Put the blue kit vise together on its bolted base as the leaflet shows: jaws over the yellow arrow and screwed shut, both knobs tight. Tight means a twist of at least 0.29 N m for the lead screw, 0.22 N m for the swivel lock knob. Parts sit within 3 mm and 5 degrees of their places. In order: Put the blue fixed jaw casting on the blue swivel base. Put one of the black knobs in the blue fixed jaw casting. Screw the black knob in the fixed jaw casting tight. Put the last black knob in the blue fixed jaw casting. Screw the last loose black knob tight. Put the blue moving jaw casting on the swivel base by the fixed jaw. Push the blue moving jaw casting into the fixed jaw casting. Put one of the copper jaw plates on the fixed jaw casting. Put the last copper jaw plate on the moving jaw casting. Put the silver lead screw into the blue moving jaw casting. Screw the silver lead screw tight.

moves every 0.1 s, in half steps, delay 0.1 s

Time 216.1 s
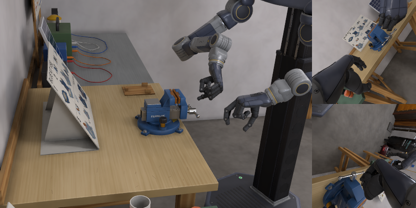C525 R548647585424556467563550440000t521544581i518546624m506543574r490540566l478539560e539627681 L574648533468594489594530482048t515484624i523421625m506422625r490459566l478461559e691613540

R508504504514486526500
R508504504514486526500
R508504506516488528500
R502504504514490528500
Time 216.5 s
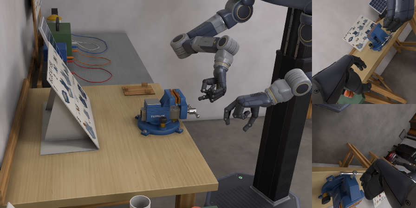C525 R549648585417543464556568453000t521544581i518546624m506543574r490540566l478539560e536623675 L574648533468594489594530482048t515484624i523421625m506422625r490459566l478461559e691613540

R492506502512490526500
R476508502510492518500
R458510502
R460520516
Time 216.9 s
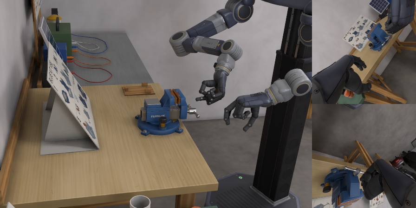C525 R545649585413532462546580463000t521544581i518546624m506543574r490540566l478539560e534619672 L574648533468594489594530482048t515484624i523421625m506422625r490459566l478461559e691613540

R476534538500500500500
R490548538
R496560520
R502562494
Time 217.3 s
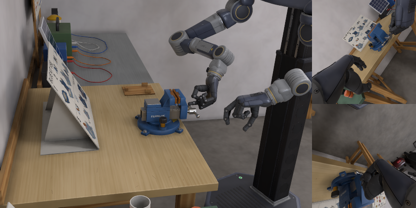C525 R540658591413532462546580463000t521544581i518546624m506543574r490540566l478539560e534621682 L574648534468594489594530482048t515484624i523421625m506422625r490459566l478461559e691613540

R508556468i499502501
R512534448
R514508436
R514478440i499504501
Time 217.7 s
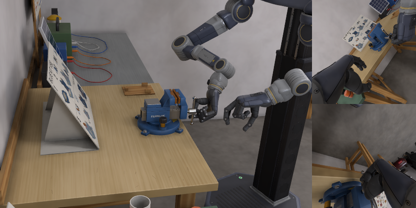C525 R542668582413532463546581463000t521544580i518545624m506543574r490540566l478539560e538625677 L574648534468594489594530482048t515484624i523421625m506422625r490459566l478461559e691613540

R508450450e494474444
R500436472i499500500e486466464
R496432500i500498500
R492438530i501496499
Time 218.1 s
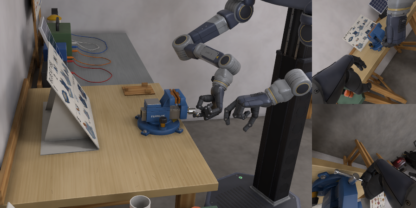C525 R544658573413532462546580463000t521544580i517551625m506543574r490540566l478539560e537621665 L574648533468594489594530482048t515484624i523421625m506422625r490459566l478461559e691613540

R488454554i500497499
R486480564
R485508566i500499500
R488534554
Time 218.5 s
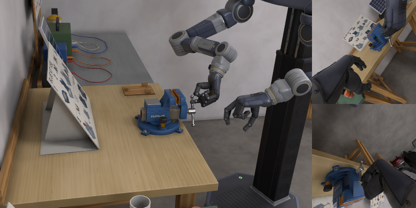C525 R541651584413532462547580463000t521544580i517548625m506543574r490540566l478539560e534619673 L574648534468594489594530482048t515484624i523421625m506422625r490459566l478461559e692613540

R492556536
R500564510
R504562484
R508548460
